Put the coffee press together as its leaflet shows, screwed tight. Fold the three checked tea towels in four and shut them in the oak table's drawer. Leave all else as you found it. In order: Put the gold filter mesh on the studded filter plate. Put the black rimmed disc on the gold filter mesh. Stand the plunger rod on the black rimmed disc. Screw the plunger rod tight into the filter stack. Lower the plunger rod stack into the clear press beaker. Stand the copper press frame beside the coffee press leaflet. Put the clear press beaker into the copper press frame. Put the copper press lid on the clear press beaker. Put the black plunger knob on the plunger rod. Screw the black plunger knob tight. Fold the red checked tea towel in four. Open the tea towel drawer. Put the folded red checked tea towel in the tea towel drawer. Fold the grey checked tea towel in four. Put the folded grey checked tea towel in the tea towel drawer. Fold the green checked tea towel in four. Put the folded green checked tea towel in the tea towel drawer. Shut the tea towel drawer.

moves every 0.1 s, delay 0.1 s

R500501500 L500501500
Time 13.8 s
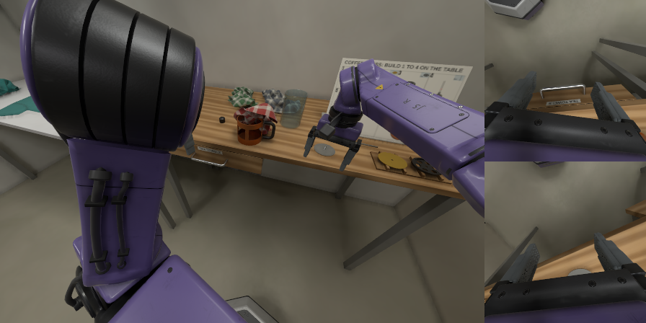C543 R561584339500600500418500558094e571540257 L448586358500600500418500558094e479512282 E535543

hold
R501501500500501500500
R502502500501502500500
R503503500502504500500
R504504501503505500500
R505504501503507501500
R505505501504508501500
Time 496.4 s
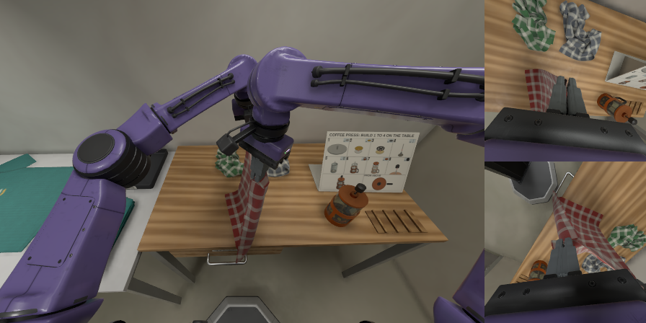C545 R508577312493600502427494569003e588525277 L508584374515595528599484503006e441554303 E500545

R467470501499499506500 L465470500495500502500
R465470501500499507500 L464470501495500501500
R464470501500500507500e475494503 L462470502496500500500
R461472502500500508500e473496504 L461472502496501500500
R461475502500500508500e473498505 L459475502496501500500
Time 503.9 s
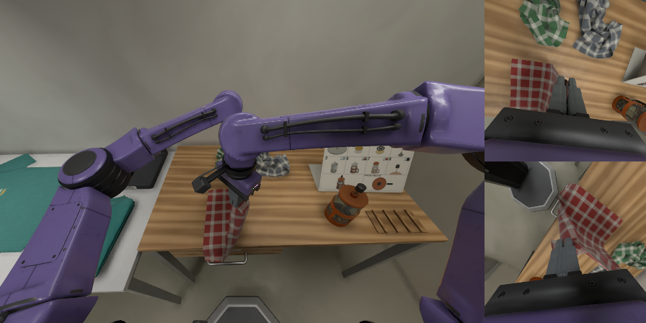C545 R497599307493600499427495568003e578525282 L499606369515595528599484503006e424567305 E500545

hold
hold
hold
hold
hold
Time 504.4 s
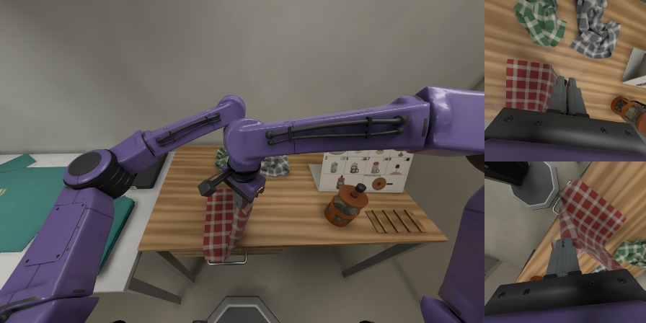C545 R499601307495600500427496568003e579526282 L501608370516595528598483503006e425568305 E500545

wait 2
R505506500500500499500 L505505500
R512510500501500499500 L510510500501499499500
R520516500502500498500 L518517500501499498500
R526519499503501498500 L522520500502499497500
R529522499503501498500e519505496 L525523499502499497500
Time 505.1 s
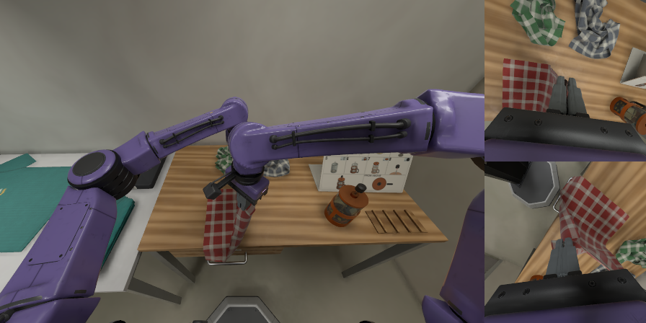C545 R502604307496600501427496568003e582526282 L504611370516594529598482504006e427569305 E500545

R529523500504500498500e521506496 L525523500503499497500
R529523500503500498500e520507497 L524523500503499497500
R528522500503500497500e518506496 L524523500502500497500
R525519500503500497500 L521521500502500497500
R520516500503500498500 L517516500
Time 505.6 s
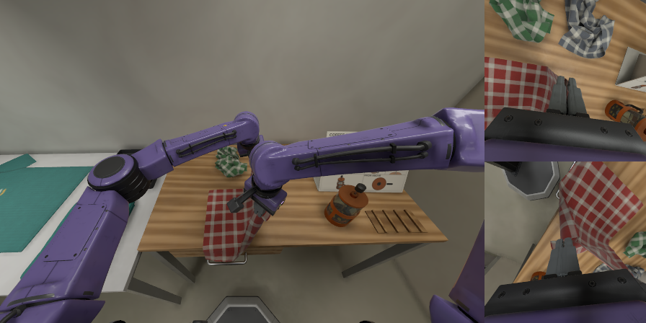C545 R514613307498600506427495568003e590529280 L514620370520593532597478505006e433574307 E500545

R512509500 L510510500
R506505500
hold
hold
hold
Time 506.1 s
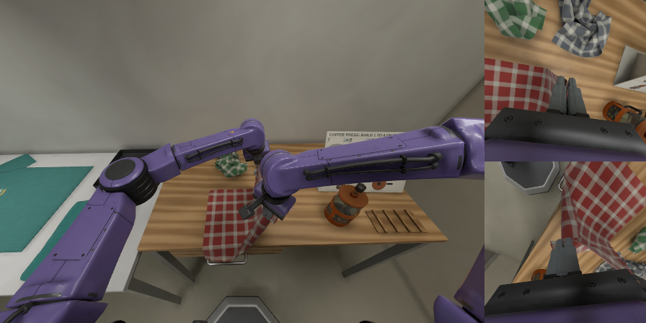C545 R520617307500600509427494568003e593530279 L519624370521592533597476504006e436576307 E500545

hold
hold
R496502499499500500500 L497501499500500499500
R491503498 L492501498500500498500
R483506496497500501500 L483503497499500496500e477507499
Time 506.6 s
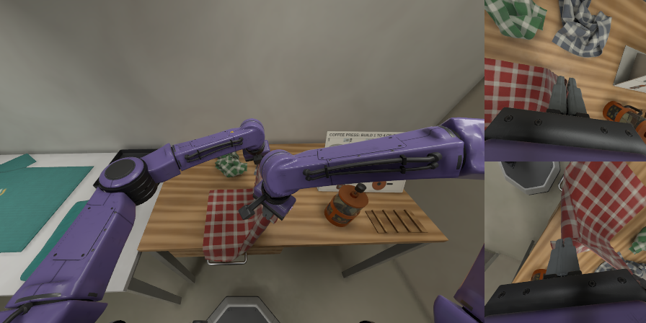C545 R519617307500600508427494568003e593530279 L519624369522592533597476504006e436575307 E500545

R475509495496500501500 L476505496498500495500e471510497
R469513493494500502500 L470508495497501493500
R466516493494500502500e473509521 L468511495496501492500
R465519493495500503500 L468514495496501492500
R466522493497500503500 L470517494496501492500
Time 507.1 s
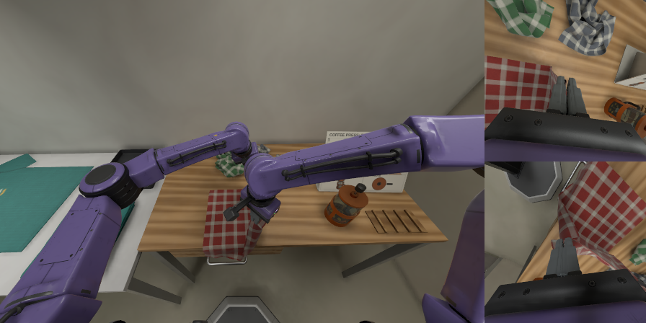C545 R509621305498600502427497569003e584530285 L509626368529591531595468504006e423579305 E500545

R468526493499500503500 L472520494496502492500
R470528493500500503500e470511516 L473523494496502492500
R470530493500500503500e471514516 L474526495496502492500e474522486
R471532493500500503500e470515515 L475528496496502492500
R471533494500500503500e469516513 L476529496496502492500
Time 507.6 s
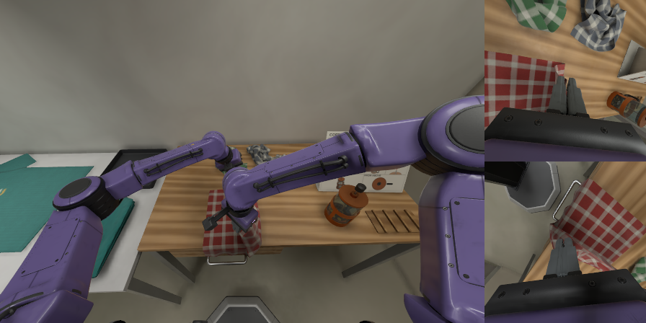C545 R495632302495600499427497569003e570535293 L497635365540588525590458504006e409586300 E500545

R472532494500500503500e469516511 L475528496496502492500
R471531494500500504500e471518510 L474528495496502492500
R471530494500500505500e473518509 L474527495496503492500
R472530494500500505500e474520508 L474527496496503492500
R473530494500499505500e475520507 L474526497496503493500
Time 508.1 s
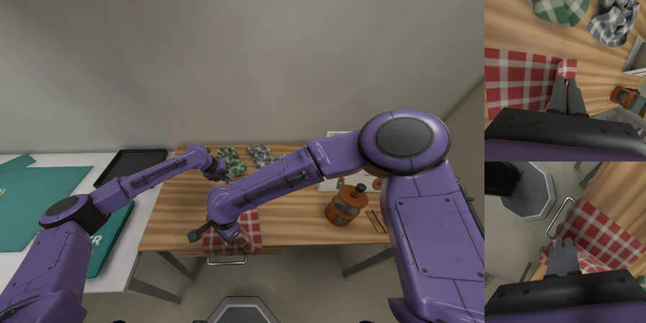C545 R483645300490600499428493569003e557542297 L486646363551584518585447504006e400595293 E500545

R475528495500499505500e477520506 L476524497496503493500
R477525495e480518505 L479522497497502494500
R483519496500500503500 L484517498498502495500
R488513497500500502500 L489512499498501496500
R494507498500500502500
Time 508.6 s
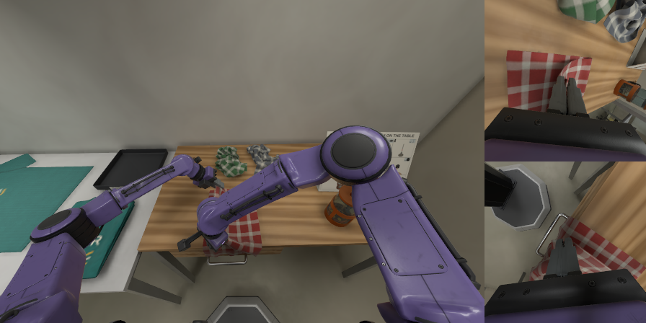C545 R472656298485599500428489569003e547550300 L476657361560580511580440504006e395601288 E500545

hold
hold
hold
hold
hold
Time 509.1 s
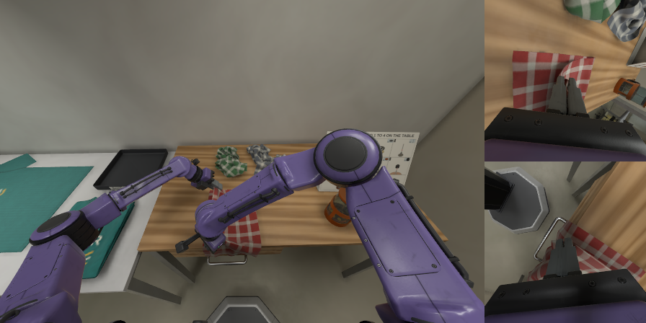C545 R470657298483599500428488569003e545551300 L475658361561578510579438504006e395602287 E500545

hold
R501502499 L500501502
R499504499 L499503502500500499500
R496508499 L496505503
R492513500499499501500 L493509504500501497500
R490517500499499502500 L491512505499501496500
R489519501499499503500 L490514505499502495500
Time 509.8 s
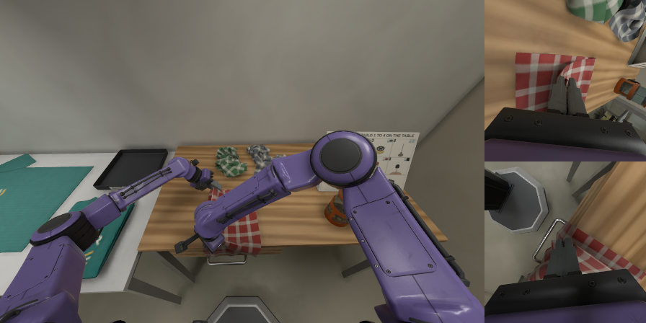C545 R469659299483598500428487569003e544553300 L473660362562578510578437504006e394602287 E500545

R489519501 L490515506499502495500
R490520501499499503500e493518503 L490515506499502495500
R490520502e493519503 L491515507499501495500
R491520503499499503500e496521504 L491515508498501494500
R492519503499500503500e497518503 L492514509498502494500
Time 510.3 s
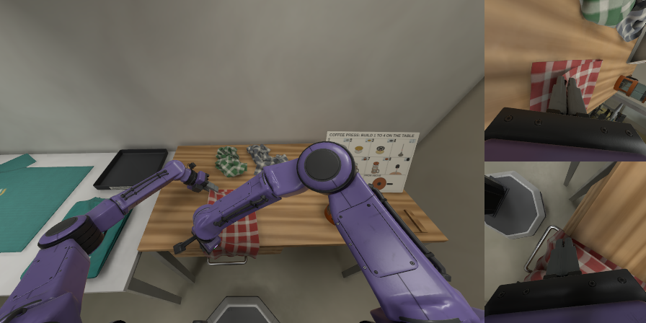C545 R464667300479598499429485568003e540560301 L469666363568573506573432503006e396606286 E500545

R494516503e500516503 L493513508
R496513502499500502500e499513502 L496509507500501496500
R498508500499499501500 L498505505500500498500
R500505499
hold
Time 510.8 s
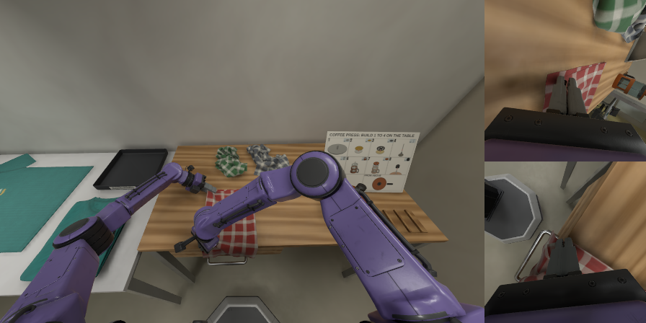C545 R461673302476597499430483569003e539566302 L466671365573569504569427503006e400610287 E500545

hold
hold
hold
hold
hold
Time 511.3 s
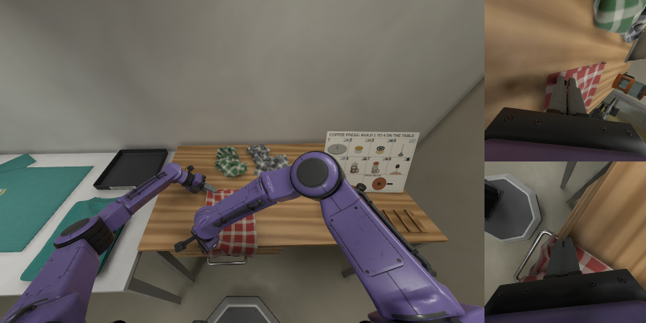C545 R461673303476597499429483569003e539566302 L466671366573569504569427503006e401610287 E500545

hold
hold
hold
hold
hold
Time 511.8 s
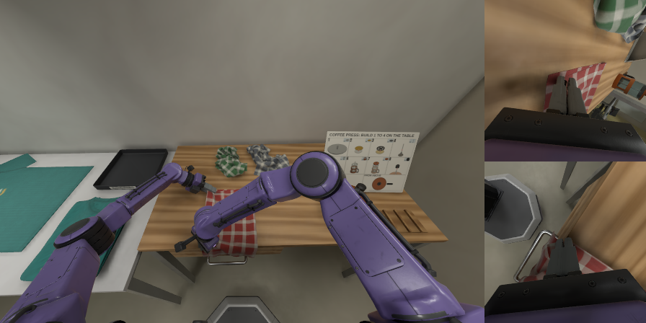C545 R461673303476597499429483569003e539566302 L466671366573569504569427503006e401610287 E500545

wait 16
R501503499 L500499505
R500503501 L500499508
R500503503 L500498510
R500502504 L500499511
hold
hold
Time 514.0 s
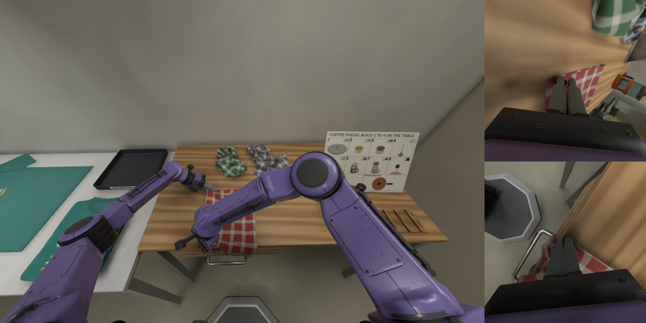C545 R461673304476597500429483569003e539567302 L465671368573568504568427503006e402610289 E500545

L501498504
hold
hold
hold
R501502497499499500521 L500496503500500500514
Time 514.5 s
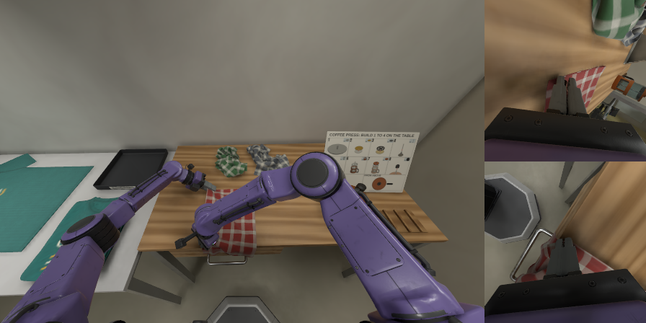C545 R461673305476597500430482569003e539567302 L465671368573569504569427503006e403610289 E500545

R501501496 L499495503
R501499498 L496494502
R501498500 L494497499
R501493501 L489498499
R501488500 L485499499
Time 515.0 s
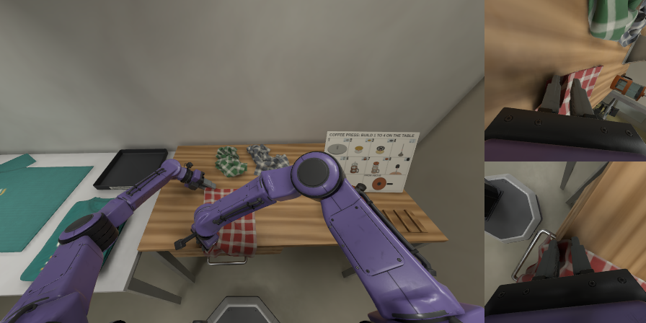C545 R461672304476597499429483568024e539566302 L464669369573569504568427503020e403609289 E500545

R501481500 L478497499
R501476500e509486500 L474493499
R502472499e511485500 L472488497
R505472498 L474484496
R509472496 L477479494
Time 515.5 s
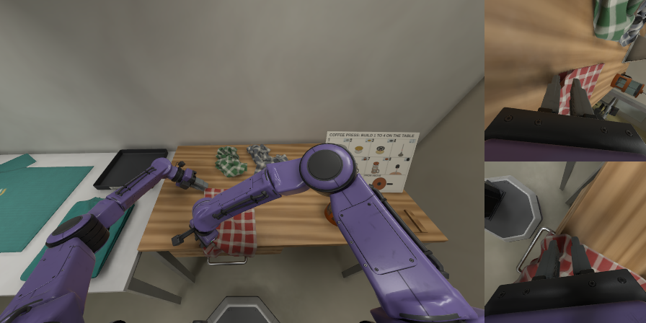C545 R461662304475597499429483568024e542561302 L454666368573569504569427503020e399607287 E500545

R512474495 L480475494e483492490
R512478495 L485475494
R510484495 L490479495
R506491497 L495488497
L498495499
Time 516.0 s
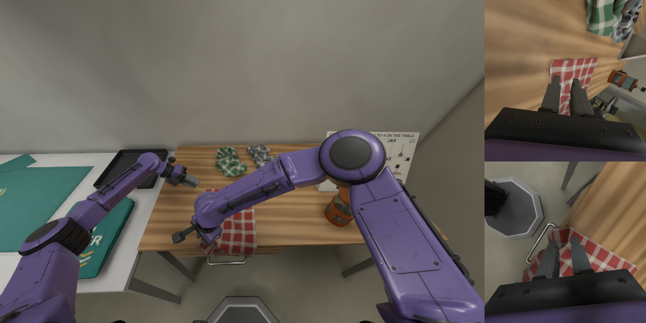C545 R465652302475597499429483568024e548553301 L446656366573569504569427503020e391603283 E500545

hold
hold
R501501499
R502502498499499500500
R504502497498498500500
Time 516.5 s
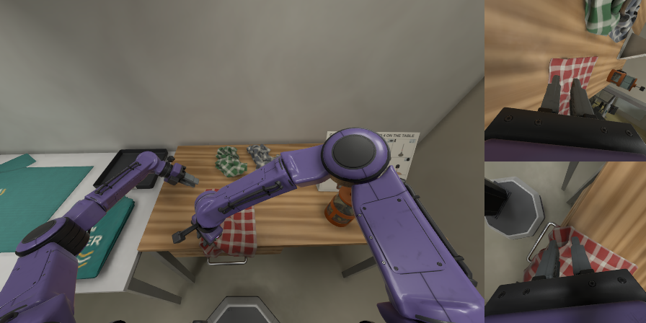C545 R466652302476597499429483568024e549552301 L446656366573569504569427503020e391603283 E500545

R506503496497497501500
R508504495495495501500e511506504
R511505492493493502500e513506504
R513505490492492502500e516509505
R515505488490491504500e521512506
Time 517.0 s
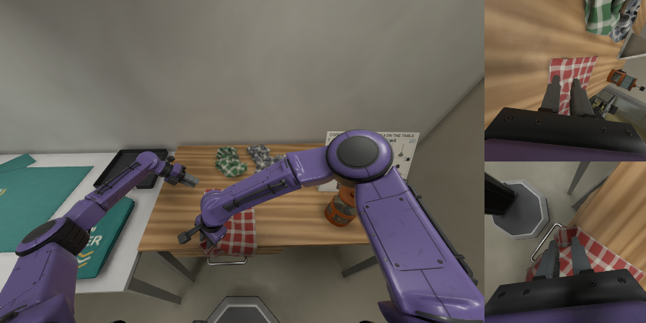C545 R469653299475596491425486564024e552554302 L446656366573569504569427503020e391603283 E500545

R516506485489489505500e524514506
R517505483488488507500e525514505
R518505481487487510500e529518505
R518503480486487512500e533520504
R519502478486487515500e535521502
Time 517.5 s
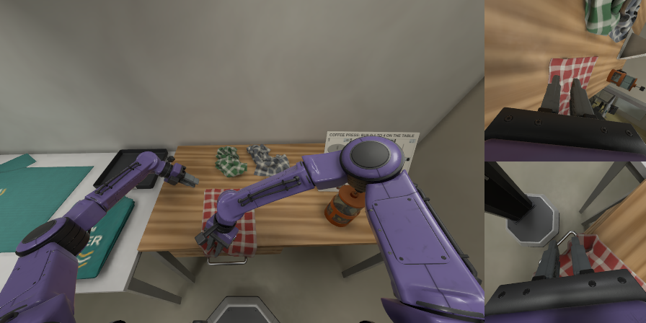C545 R476655293468590470416488553024e562559304 L446656366573569504569427503020e391603283 E500545

R518500477486487518500e537523500
R517498477487488521500e538525498
R516496478488490524500e541527495
R516494479490492527500e540526492
R515492482491494530500e543528488
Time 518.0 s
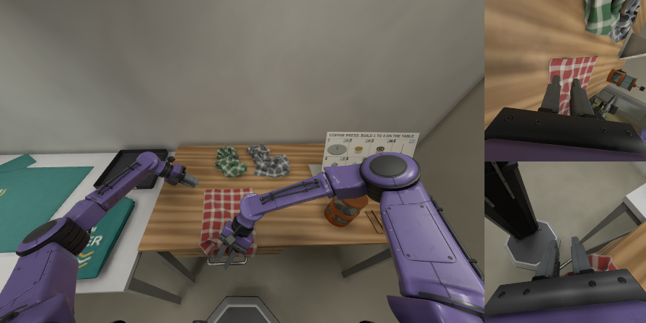C545 R483654283452570447413472541024e578569304 L446656366573569504569427503020e391603283 E500545

R514490485494497532500e543527485
R513489488496501532500e541528482
R513488491499505532500e542525478
R514489495502508532500e541524475
R515490499505512531500e541523471
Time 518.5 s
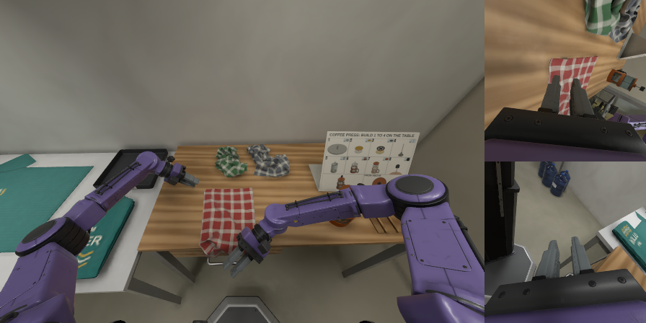C545 R489649277427538444435438544024e596580297 L446656366573569504569427503020e391603283 E500545

R516492504507515529500e538522469
R518494507509518526500e536521466
R520497510511521522500e534517464
R522499511513523518500e532514462
R523502512514524514500e529511462
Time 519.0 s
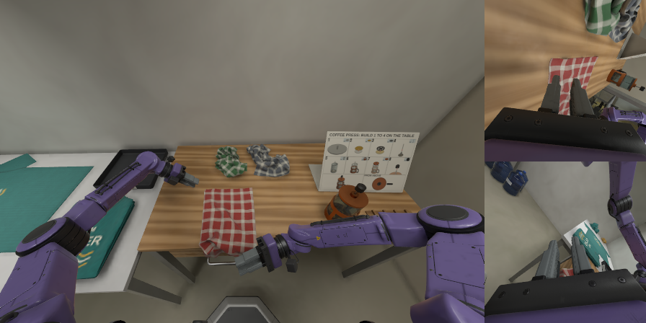C545 R497646280406510468476414545024e613589284 L446656366573569504569427503020e391603283 E500545

R525505513515525510500e526507463
R527508513515525506500e523505463
R528510512514524503500e521503464
R528511511514523500500e518502465
R528513509513522497500e516500467
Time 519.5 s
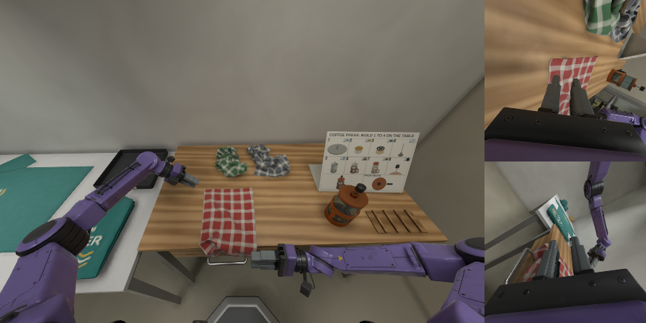C545 R508648285400501505500404529024e624592268 L446656366573569504569427503020e391603283 E500545

R528514508512520494500e515497467
R528514505510518493500e511496472
R526513504509516492500
R524513502508514492500
R521512502507512492500
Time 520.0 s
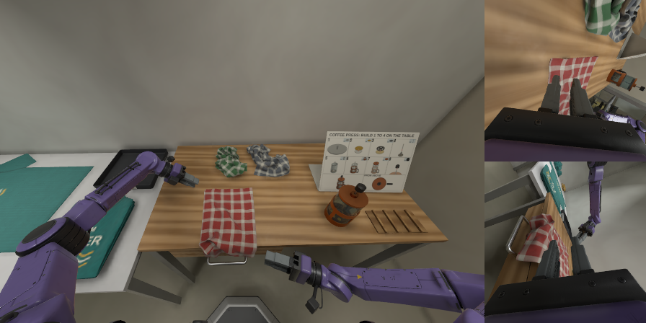C545 R520653288406507533497401513024e630591255 L446656366573569504569427503020e391603283 E500545

R518511501505509492500
R514508500504507494500
R511506500503505495500
R507505499502504497500
hold
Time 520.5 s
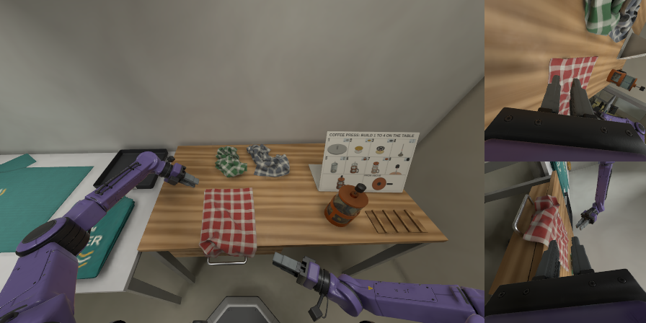C545 R527657288412513545489401507024e632590247 L446656366573569504569427503020e391603283 E500545

R502502500
hold
hold
hold
R500501500500500500540 L500500498499499499540
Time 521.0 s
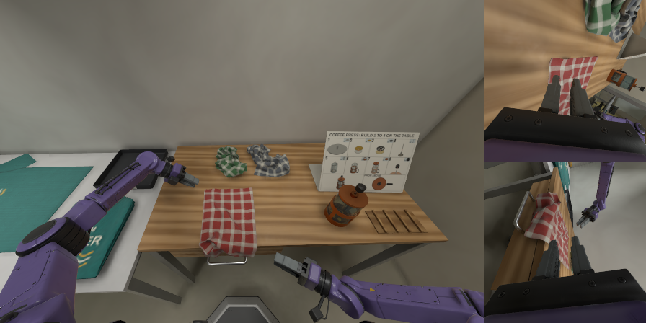C545 R528657288413514547488401507024e632590246 L446656366573569504569427503020e391603283 E500545

R500501500500500500540 L500499497497498499540
R499501500500500500532 L499497494495495499535
L499495492492493499500
L499494489490490498500
L499493486487488497500
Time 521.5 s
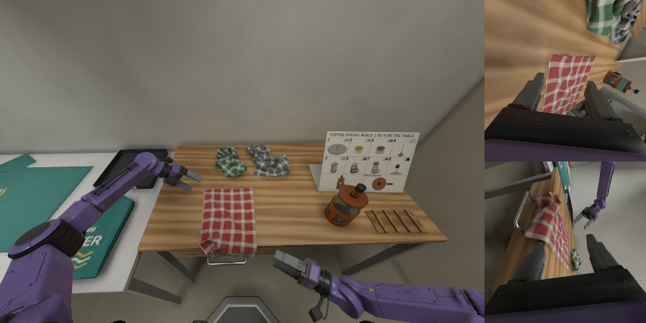C545 R528657288413514547488401507070e632590246 L446654364573568504567427512070e389602281 E500545

L499492484485485497500
L499491483484484497500
L499490482483484497500
L499491481483484496500
L500491482482483496500
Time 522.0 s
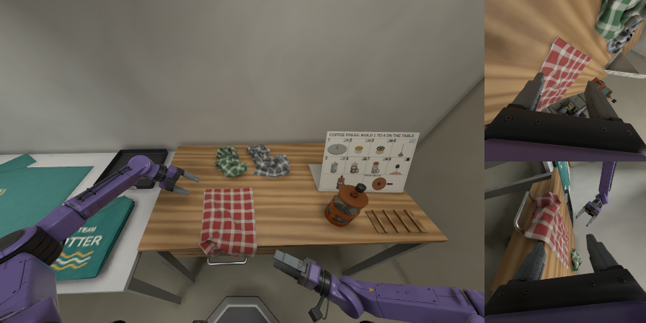C545 R528657288413514547488401507070e632590246 L445650357575566505558430543070e382598276 E500545

L500492482482483496500
L500492482482483497500
L499492482483484497500
L499492483483484496500e489493483
L500493483483484496500e490494483
